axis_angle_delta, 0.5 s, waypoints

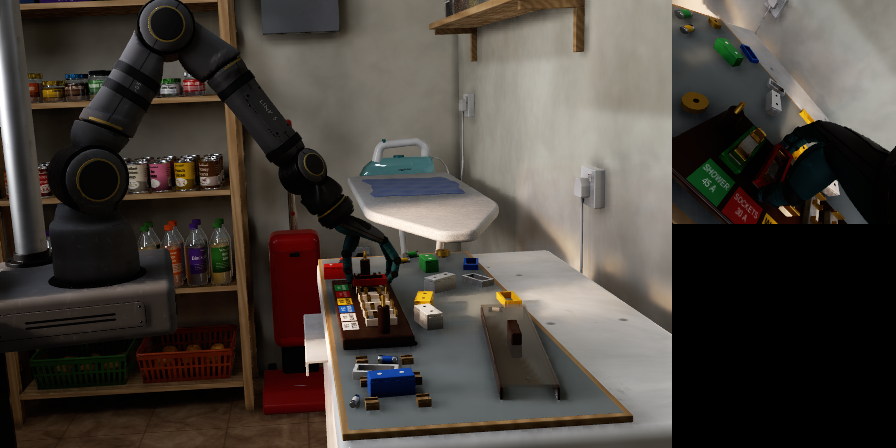R 504 -1 58, -1 0 -100, 99 -16 -1, 52, tips 13 8 105, 20 73 105, 6 72 105. Base. Camera 166 -1275 399, 21 96 -18, 97 -23 -4

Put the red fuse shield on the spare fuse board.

position: 0.0 0.0 -1.4; rotation: -0.10 0.05 -0.99 0.4; gripper: 3.7; thumb: 0.1 2.9 -0.6; index: -0.1 -1.4 -0.1; middle: -0.1 -1.5 -0.3
